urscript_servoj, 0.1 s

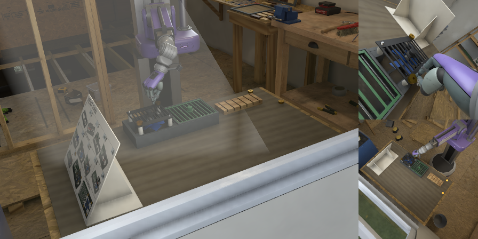R joints 8 85 38 -33 -65 63, 624 -172 121, 0 -1 -100, 46 -89 1, 0, tips 10 50 112, 16 60 122, 7 33 72, -8 29 70, -17 30 61. Torso joints 691. Base. Camera 2174 -436 870, -85 20 -48, 27 96 -7
servoj([0.1481, 1.4749, 0.038, -0.5819, -1.1308, 1.1011])
rq_move(255)
set_thumb([0.010, 0.050, 0.112])
set_index([0.016, 0.060, 0.122])
set_middle([0.007, 0.033, 0.072])
set_ring([-0.008, 0.029, 0.070])
set_little([-0.017, 0.030, 0.061])
set_torso([0.691])
set_base([0.000, 0.000, 0.0000])

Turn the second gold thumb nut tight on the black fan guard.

servoj([0.1411, 1.4748, 0.039, -0.5761, -1.1272, 1.1007])
rq_move(202)
set_thumb([0.012, 0.019, 0.121])
set_index([0.016, 0.076, 0.123])
set_middle([0.007, 0.036, 0.085])
set_ring([-0.009, 0.031, 0.077])
set_little([-0.018, 0.032, 0.066])
set_base([0.000, 0.000, 0.0010])
